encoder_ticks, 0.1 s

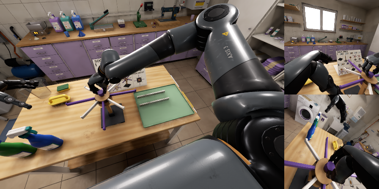R joints 101 48 -102 110 82 -29 28, 541 68 285, 0 -1 -100, 46 89 0, 21, tips 15 28 123, 25 68 125, 6 63 124, -13 41 59. L joints -6 72 17 114 107 -52 18, 539 333 378, 7 -69 -72, -99 7 -16, 96, tips 17 13 122, 29 -106 123, 6 -107 125, -18 -107 121. Torso joints 847. Base. Head -20 52. Camera 121 -26 716, 58 -21 -78, -34 -94 0
3192,2591,883,3304,2976,1718,2362,21,15,28,123,25,68,125,6,63,124,-13,41,59,1977,2868,2243,3341,3267,1457,2253,96,17,13,122,29,-106,123,6,-107,125,-18,-107,121,847,0,0,2048,1820,2635

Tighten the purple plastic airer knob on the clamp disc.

3174,2589,879,3344,2734,1625,2735,6,22,59,110,23,48,118,6,50,118,-13,42,58,1977,2868,2242,3341,3266,1457,2254,96,17,13,122,29,-106,124,6,-107,125,-18,-107,121,847,0,0,2048,1820,2634
